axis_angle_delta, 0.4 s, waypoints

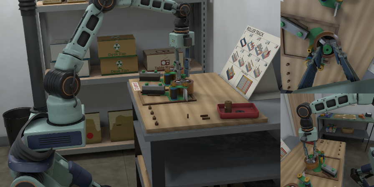R 546 217 118, 0 0 -100, 90 44 0, 35. Base. Camera 160 -1558 614, 10 95 -31, 99 -12 -5

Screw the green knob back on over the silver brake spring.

position: 0.0 0.0 0.0; rotation: 0.00 0.00 1.00 52.2
base: 0.0 0.0 0.0
